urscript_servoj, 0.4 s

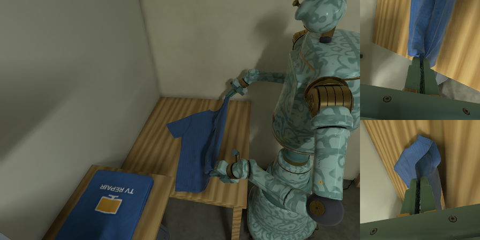R joints -19 26 12 111 58 -58 93, 395 -367 157, 70 17 -69, -70 -4 -72, 4. L joints -2 56 -37 116 20 -40 -24, 400 264 157, 69 -26 -67, -70 0 -72, 3. Torso joints 497. Base. Camera 285 889 1042, 27 -72 -64, -96 -25 -12
servoj([-0.3290, 0.4456, 0.2165, 1.9437, 1.0078, -1.0093, 1.6217]) # right
rq_move(246) # right
servoj([-0.0339, 0.9817, -0.6376, 2.0256, 0.3499, -0.6913, -0.4151]) # left
rq_move(247) # left
set_torso([0.497])
set_base([0.000, 0.000, 0.0000])

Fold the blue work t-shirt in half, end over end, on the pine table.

servoj([-0.4231, 0.4269, 0.2171, 1.9142, 1.0063, -0.9414, 1.5506]) # right
rq_move(243) # right
servoj([-0.1411, 0.9534, -0.6327, 1.9955, 0.2604, -0.6488, -0.3924]) # left
rq_move(243) # left
